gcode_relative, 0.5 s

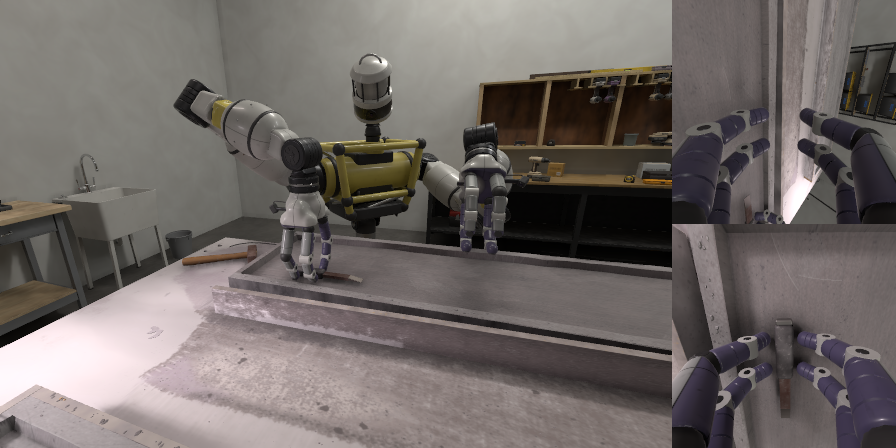R 557 -520 76, 0 0 -100, -70 72 0, 43, tips 29 -34 234, 29 35 235, -29 35 235, -29 -34 234. L 877 -193 216, 56 -54 -63, 45 -44 78, 50, tips 29 38 234, 29 -38 235, -29 -38 235, -29 38 235. Camera 1395 -816 488, -87 40 -30, 43 90 -3

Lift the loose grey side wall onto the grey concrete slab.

T1 G91 G1 X-0.2 Y-1.7 Z16.6 A-0.4 B-0.3 C0.0 S46.4
T1 M100 (index) 0.0 -1.7 0.0
T1 M100 (middle) 0.0 -1.7 0.0
T1 M100 (ring) 0.0 1.3 0.1
T2 G91 G1 X5.8 Y-5.0 Z-4.9 A0.4 B0.3 C0.0 S50.3
